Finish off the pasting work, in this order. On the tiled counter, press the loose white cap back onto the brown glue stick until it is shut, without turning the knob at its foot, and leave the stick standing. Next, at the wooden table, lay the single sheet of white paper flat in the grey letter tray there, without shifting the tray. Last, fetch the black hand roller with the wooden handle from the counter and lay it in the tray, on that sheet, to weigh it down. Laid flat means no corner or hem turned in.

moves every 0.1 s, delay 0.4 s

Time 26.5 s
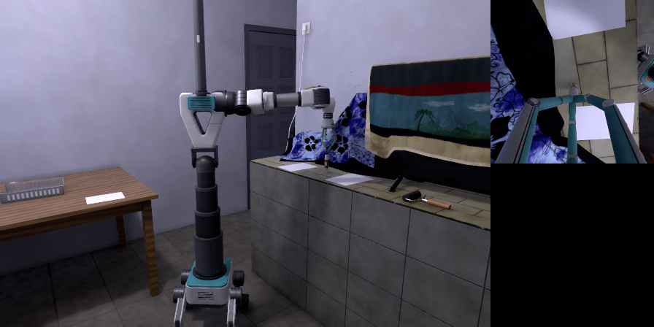C513 R624600745501600501400501509000t500496700i504504700m494504700e589515658

R458474519501493497500i515508500
R445486525502489495500
R437496528503485493500
R433502530504483492500t500501500
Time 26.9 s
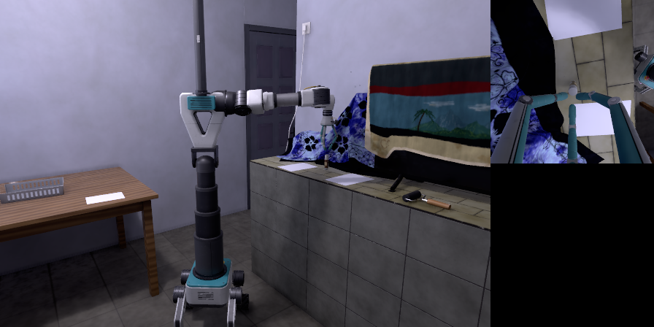C513 R621593746501600501400501508039t500473700i522513700m478513700e589514657

R432504530504482492500
R432505530504481492500
R432505530504481492500
R432505530504481492500
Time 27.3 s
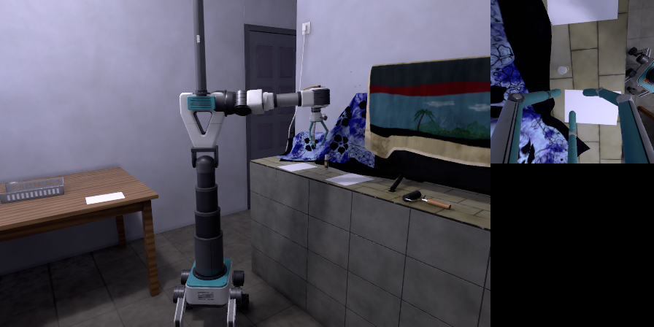C513 R606590753507600504400507496051t500468699i527516700m473516699e589514658

R432505530504481493500
R432504530504482493500
R432504531504482492500
R432505530504482492500e494526541
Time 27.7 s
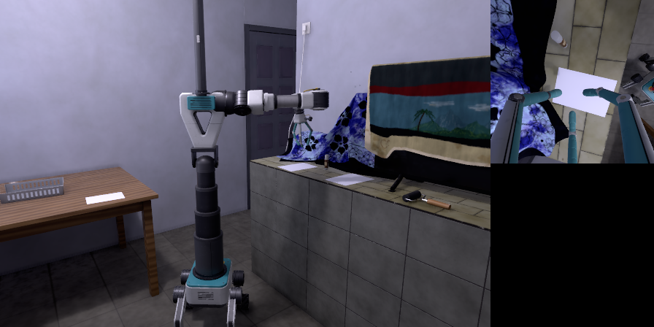C513 R583592764515598511405518474050t500469699i527516700m473516699e589519666

R432505530504481492500
R433505530505481492500
R433505530505481492500
R433505530504481492500
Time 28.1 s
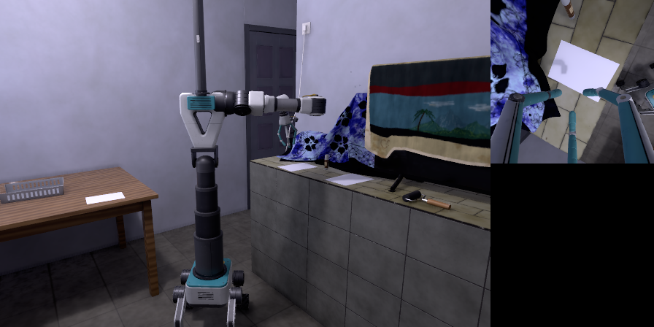C513 R565594773520596518412526459050t500469699i527516700m473516699e588526675

R433505530504482492500
R433505530504482492500
R433505529504482492500
R435504529504482492500
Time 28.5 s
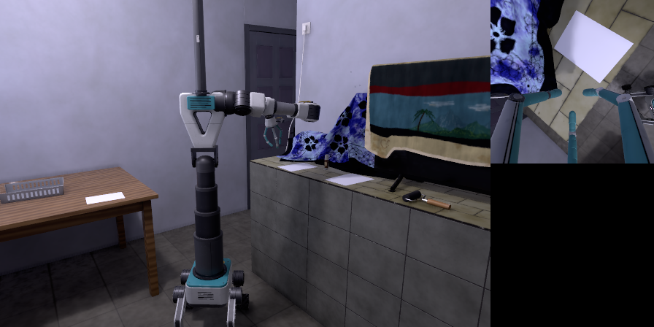C513 R542596784524593528427536442050t500469699i527516700m473516699e582538694

R441504526504483492500
R449504522504486493500
R464502515503490496500
R479500508502494498500
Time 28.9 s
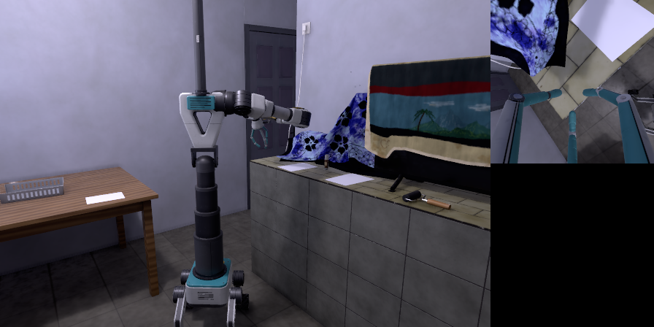C513 R521598794526590536443544431050t500469699i527516700m473516699e572547711

hold
hold
hold
hold
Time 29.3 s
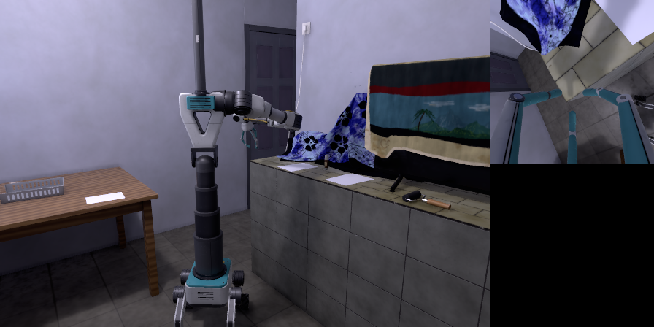C513 R509599800526587542454549426050t500469699i527516700m473516699e565551719

hold
R499499499
R499499498
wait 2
R499499499
hold
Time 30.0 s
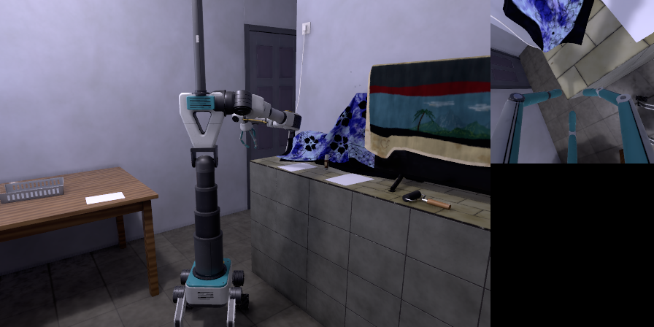C513 R507599800525587543456550425050t500469699i527516700m473516699e564551720

hold
B500501501
B498504506
B496510515
B493517525
B491524534
B488530543
B486535551
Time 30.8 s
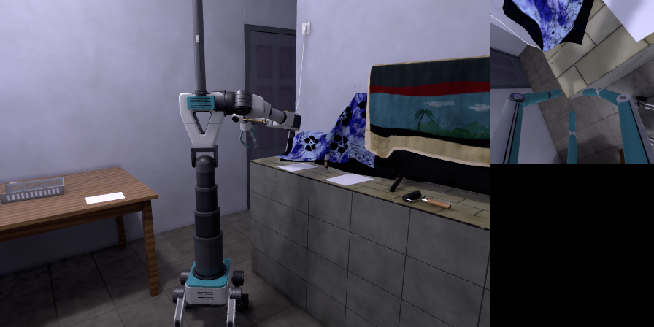C513 R507599801525587543456550425050t500469699i527516700m473516699e563551721

B484539559
B481543565
B479546571
B478549576
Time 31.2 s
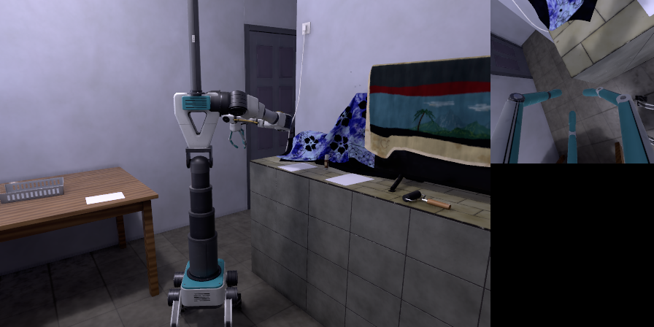C513 R478599803520587546465550421050t500469699i527516700m473516699e539551732

B477551579
B475553581
B475554583
B475555583
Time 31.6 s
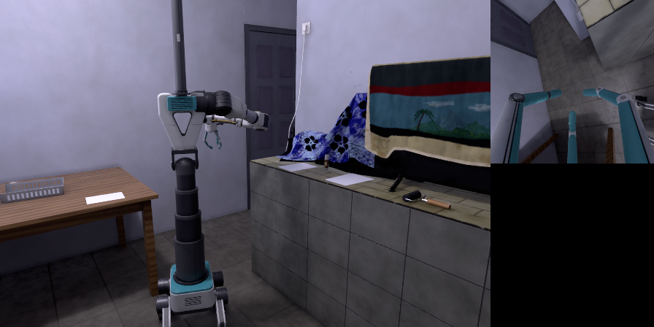C513 R430599799510587549481550415050t500469699i527516700m473516699e503551742

B476554581
B477552579
B478549576
B479546571
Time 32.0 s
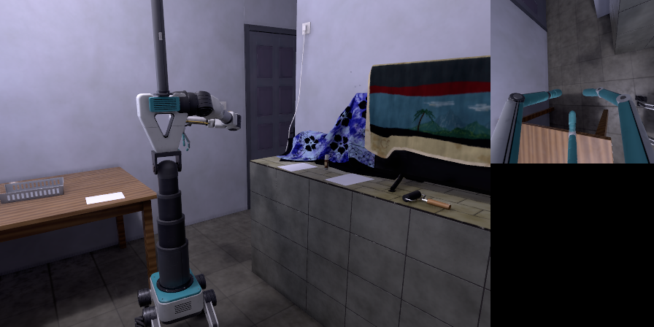C513 R374599781498587550502550413050t500469699i527516700m473516699e459551744

B480543566
B483539559
B486535552
B488529543
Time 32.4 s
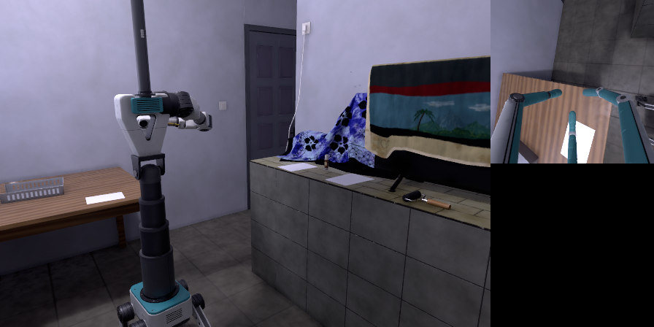C513 R331599756489587548520550416050t500469699i527516700m473516699e428551739

B490523535
B493517526
B496511516
hold
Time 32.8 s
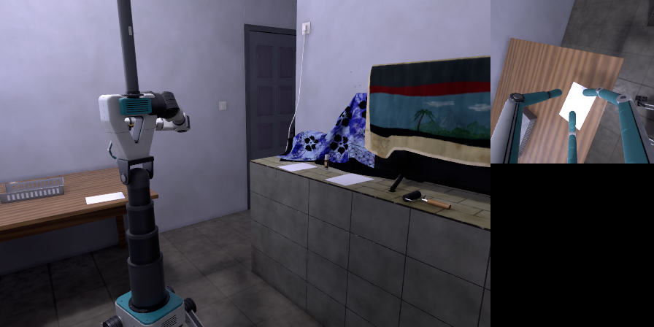C513 R299599728480587546535550421050t500469699i527516700m473516699e398551728

hold
hold
R498510502502500501500 B500500500
R493521503505500502500
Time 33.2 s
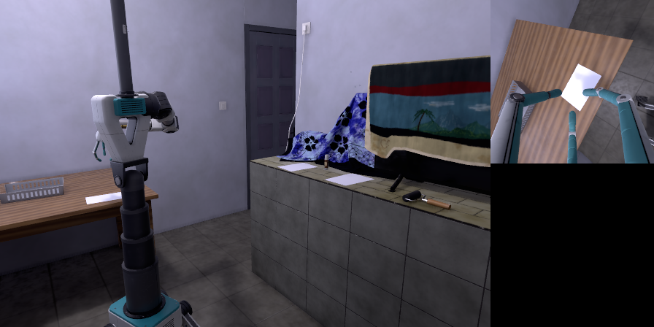C513 R286599712476587544541550424050t500469699i527516700m473516699e385551721

R487538505508499504500
R483551509510499505500
R482562513512499507500
R481567515513499507500
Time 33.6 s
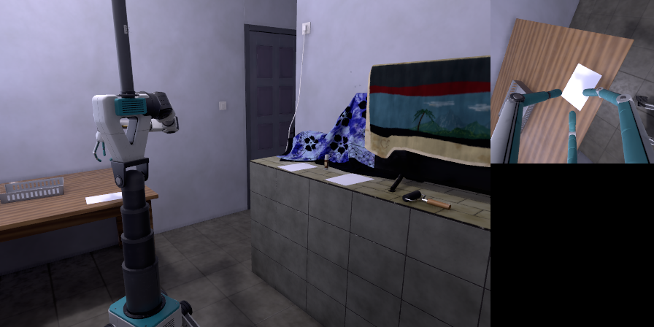C513 R286600714476587544541550424050t500469699i527516700m473516699e385551721

R481570516514498508500
R480571516514498508500
R480571516514498508500
R481571516514498508500
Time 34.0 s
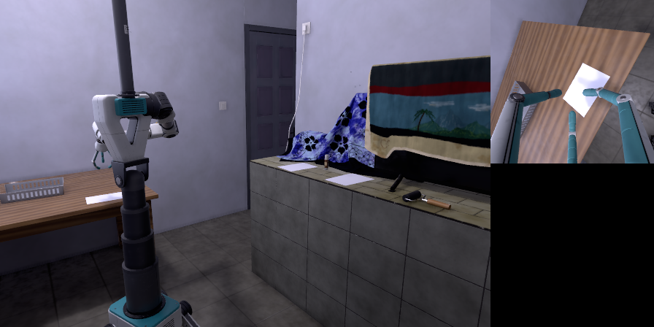C513 R280616718471580553538560430051t500469699i527516700m473516699e383561716

R484568514513498508500
R487564512512498507500
R491553509510498506500e488524480
R495540506508498504500
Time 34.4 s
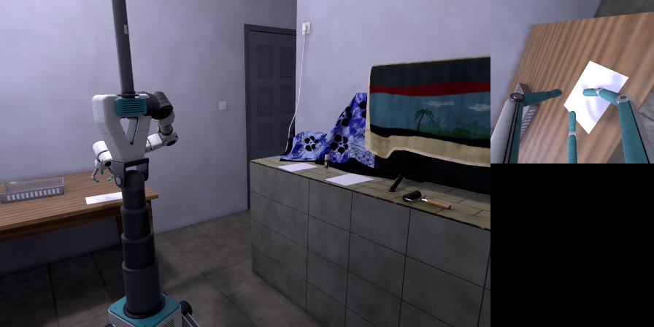C513 R274635723465570562534571439051t500469699i527516700m473516699e382569712

R497524503
hold
R500503500501500501500
hold
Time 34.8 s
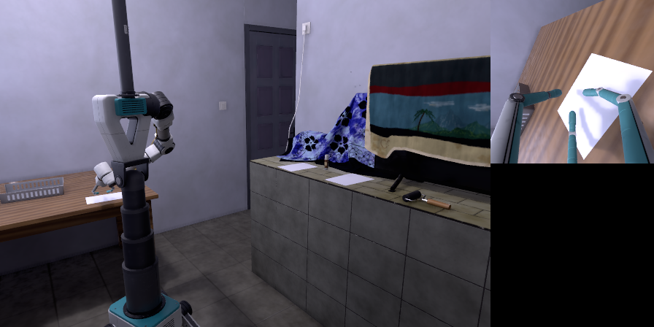C513 R268657729459557571529582450051t500469699i527516700m473516699e377580703

hold
hold
hold
hold
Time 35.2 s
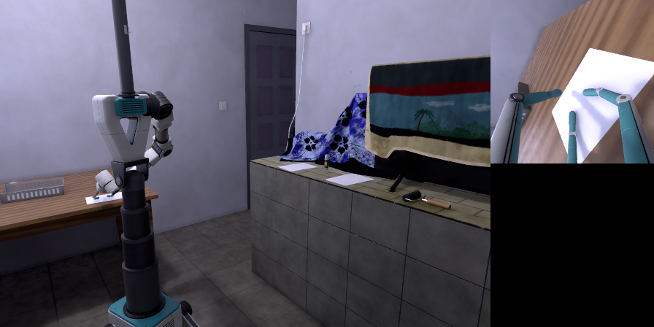C513 R268661729457555572528584453051t500469699i527516700m473516699e376582702

R499498499
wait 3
R500501499
R500502499
R500504498
R500504498
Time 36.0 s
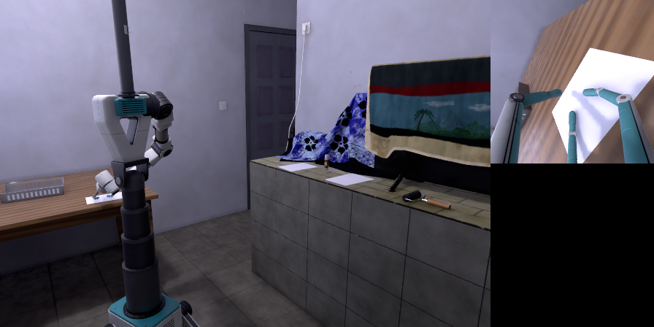C513 R268661729457555572528584453051t500469699i527516700m473516699e376582701

R501504499
R500498499
Ri499502500m500501501
Rm500502501
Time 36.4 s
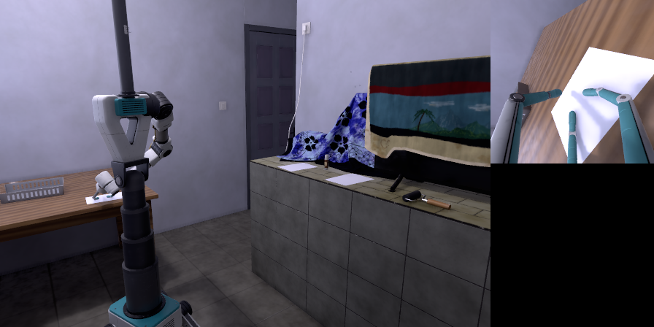C513 R267662729457554572528584453050t500469699i528515700m473516699e376582701

R500498499
Ri500502500
hold
R501499498
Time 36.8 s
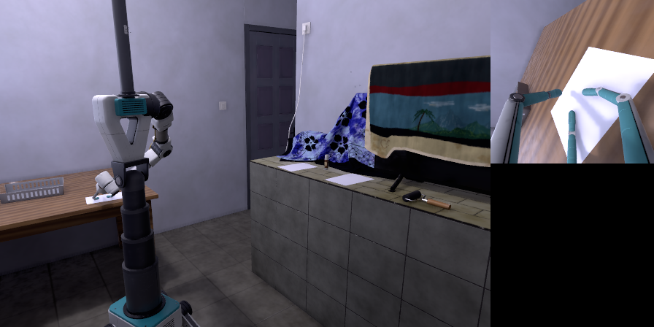C513 R267662729457555572528584453050t500469699i527515700m473515700e376582701

R505499493500499500500
R510499485500498500500
R516499477500497500500
R521499470500496500500
R524499466500495500500
R525499465500495500500
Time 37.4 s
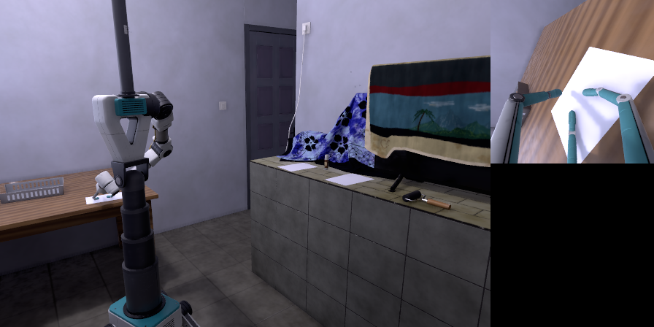C513 R268662728457555572528584453050t500469699i527516700m473516700e376582701

R525499465500495500500
R525499465500496500500
R523499469501496500500
R519499473
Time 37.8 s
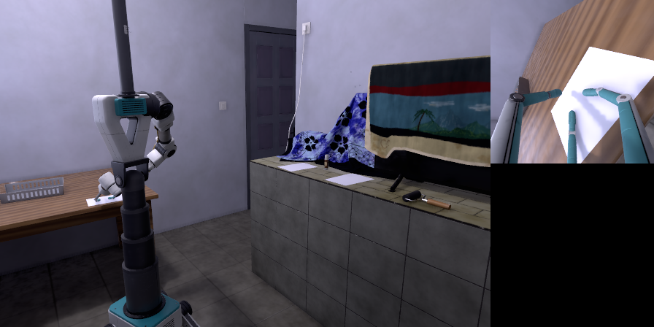C513 R275662718453555569530584454050t500469699i527516700m473516700e383583702

R513499482500498500500e508499502
R507499489
R503499495500499500500
hold
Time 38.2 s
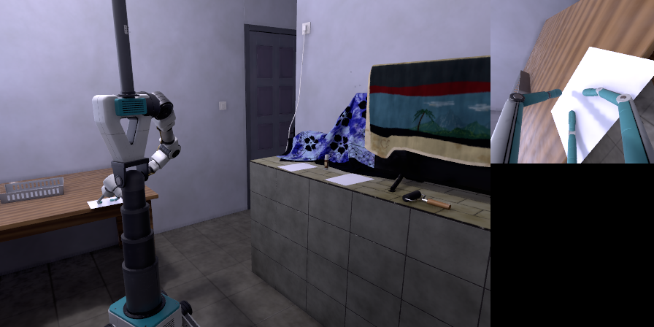C513 R282662710450555567532584456050t500469699i527516700m473516700e387584702

hold
hold
Rm500500499
hold
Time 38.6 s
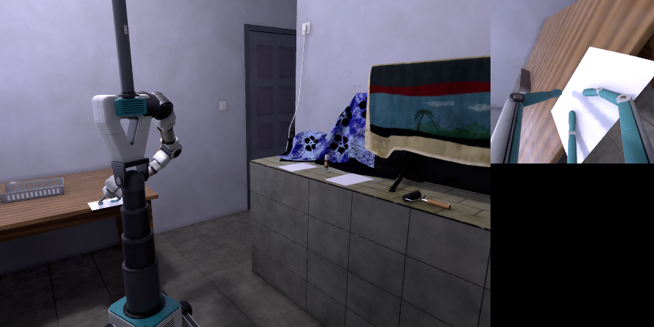C513 R284662706449555567533584457050t500469699i527516700m473516700e389584702

R501500499
R501500500
Ri500501500m500500501
hold
Ri501502500
R500499499
hold
Rm500501500
R502491497m500502500
R504481494i502502501
R512478486i501501501m500501500
R521481475500501500500i500499500m500499500
R529488467
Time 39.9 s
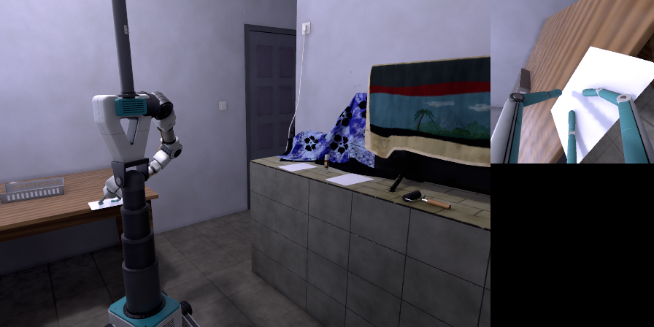C513 R284662706449555567533584457049t500469699i527515699m473515700e389584702

R532493462
R533498462
R532504463e511510490
R525517471501501500500e506511489
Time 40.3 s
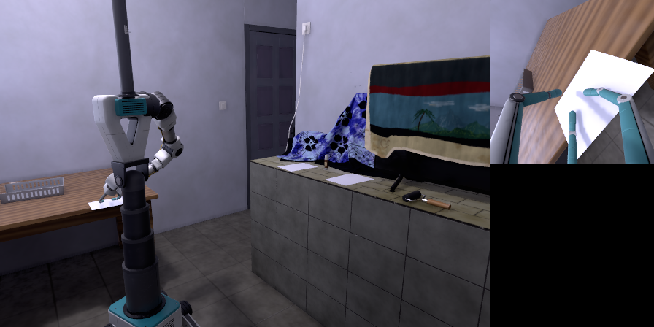C513 R287657703449555567533584456051t500469699i528517700m473516700e392583703

R514530483
R501536500
R490531514500501500500
R484517522
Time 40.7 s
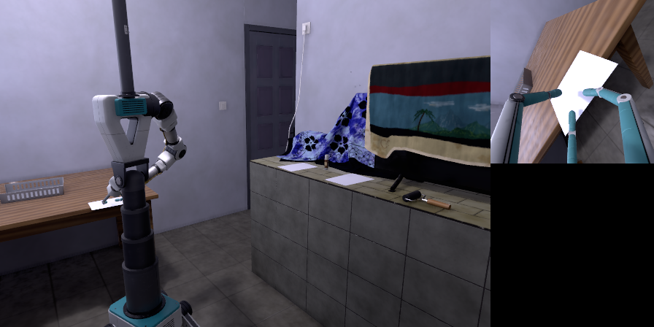C513 R299657691450555567533584456050t500469699i527516699m473516700e396587700

R484504523
R487496517
hold
hold
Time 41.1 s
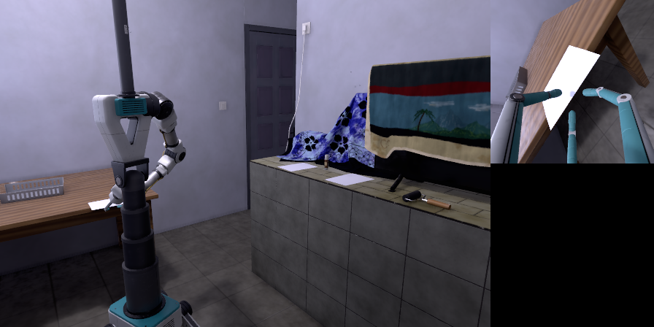C513 R300667691450554568532584456050t500469699i527516699m473516700e395590697

hold
hold
Rt500501500i499499500m502499500
Rt500505500i496497500m505497500
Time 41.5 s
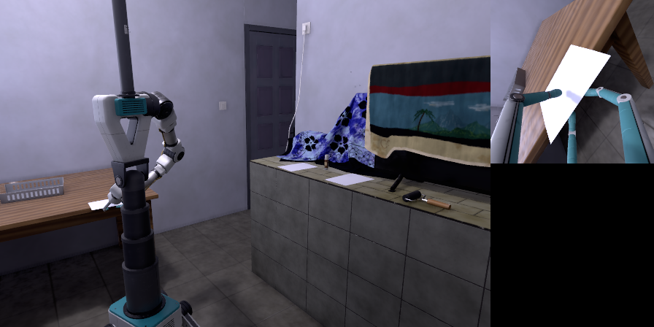C513 R296667696451555568532584456050t500469699i527516699m473516700e394588698

hold
Rt500505500i496498500m505497500
Rt500505500i496498500m505497500
Rt500505500i496498500m505497500
Rt500505500i496498500m505497500
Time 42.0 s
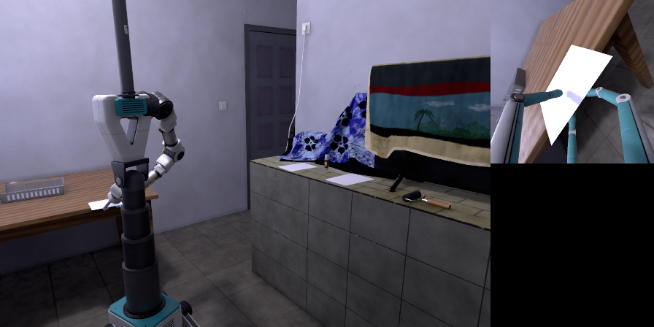C513 R295667696451555568532584456042t500473699i524514699m477513700e394588698

Rt500505500i496498500m505497500
Rt500505500i496498500m505498500
Rt500505500i496498500m505497500
Rt500505500i496498500m505497500
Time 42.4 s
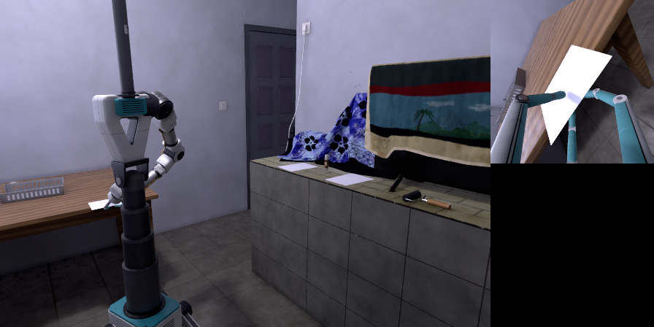C513 R296667696451555568532584456031t500478699i520512699m482510700e394588698

Rt500505500i496498500m505497500
Rt500505500i496498500m505497500
Rt500505500i496498500m505497500
Rt500505500i496497500m505497500
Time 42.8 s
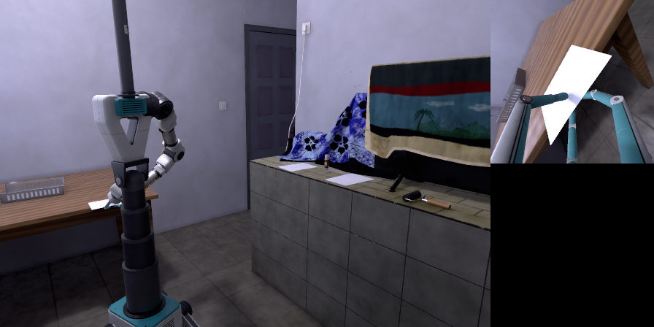C513 R296667696451555568532584456019t500484699i516509699m488507700e394588698

Rt500505500i496497500m505497500
Rt500505500i496497500m505497500
Rt500506500i496498500m506496499
Rt500506500i496498500
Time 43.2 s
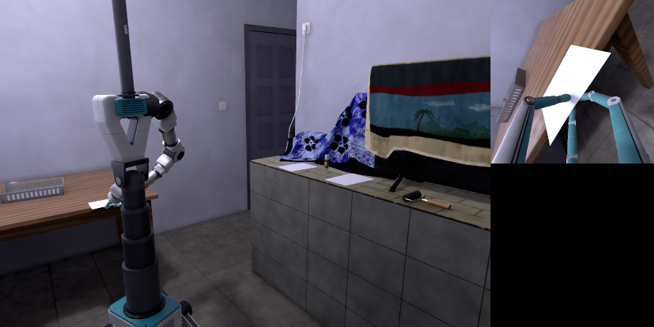C513 R296667696451555568532584456006t500491699i511507699m494503700e394588698

Rt500508499i495497500
Rt500503498i494496499
Rt500503498i493496499m506495498
Rt500509496i492495496m509493495
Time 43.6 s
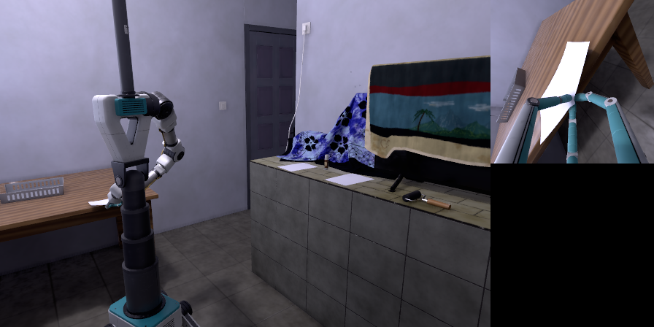C513 R296667696451555568532584456002t500493701i508505700m495504701e394588698

Rt500516494i486492493m515490492
Rt500521493i480488490m522487489
Rt500520492m521486489
Rt500519493
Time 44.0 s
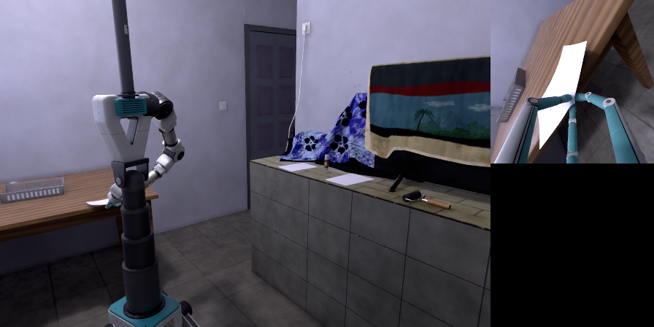C513 R296667696451555568532584456001t500493701i507504701m496503702e394588698

hold
hold
hold
hold
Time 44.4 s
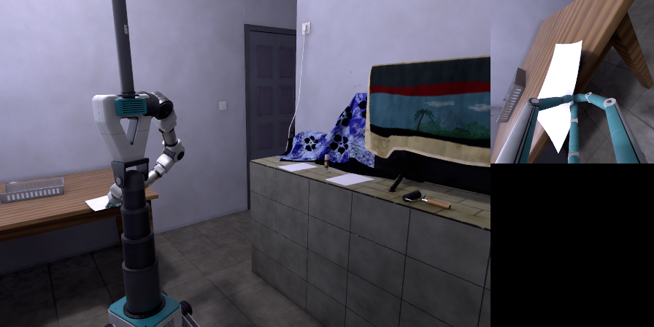C513 R296667696451555568532584456000t500495700i507505700m499506701e394588698

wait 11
R500488499499501500500
R499476500498502499500
R498460502497504499500
R496448505496505498500e500482517
R493439508496505497500
R491434513495506497500
R488433517495506496500
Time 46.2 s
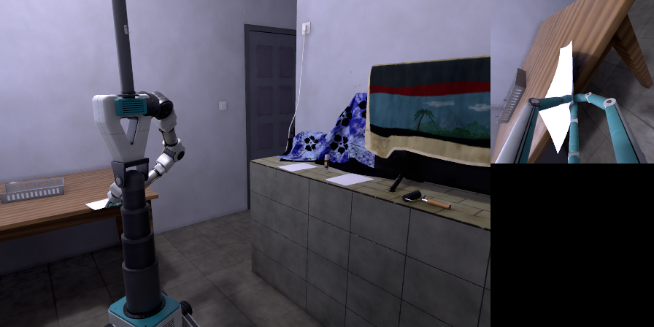C513 R296665696451555568532583455000t500495700i507505700m499506701e394588699

R486433522495506497500
R483436527494506497500
R480440532494507497500
R477446538495510497500
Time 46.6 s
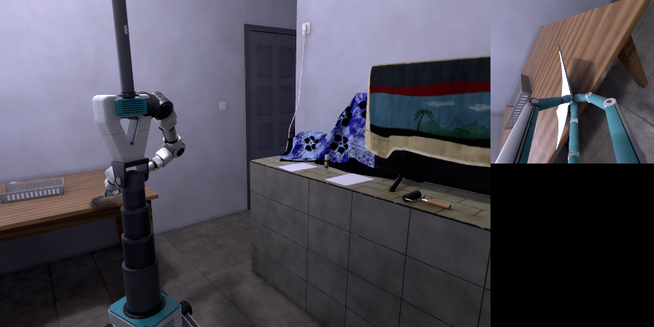C513 R294648699456560567532580449000t500495701i507505700m499506701e393582704

R475452544496514498500
R472460549497517499500
R470467554498520499500e462484503
R469473556499522499500e457485500
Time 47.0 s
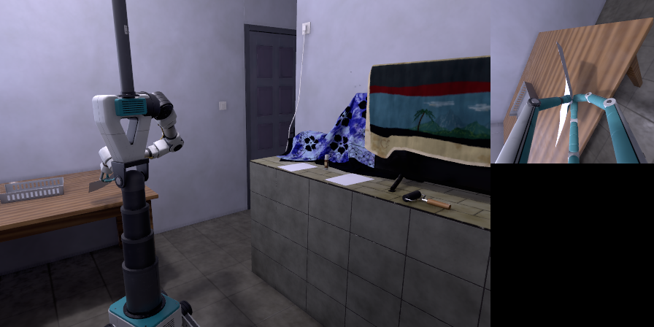C513 R288626709464566566531575441000t500495701i507505700m499506700e388573711

R469477557499523500500
R470480555499522500500
R473482550499520500500
R479485541499516500500
